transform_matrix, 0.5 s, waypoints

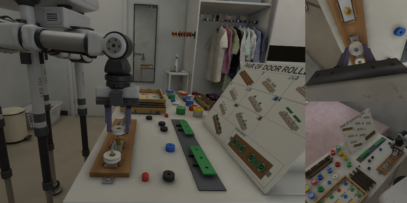R 593 -351 70, 0 0 -100, 96 27 0, 40. Base. Camera 792 -794 274, -22 94 -25, 97 23 4
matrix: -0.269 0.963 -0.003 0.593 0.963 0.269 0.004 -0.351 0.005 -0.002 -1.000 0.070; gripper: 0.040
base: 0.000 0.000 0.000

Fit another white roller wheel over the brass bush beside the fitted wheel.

matrix: -0.268 0.963 -0.004 0.591 0.963 0.268 0.005 -0.350 0.006 -0.002 -1.000 0.058; gripper: 0.030
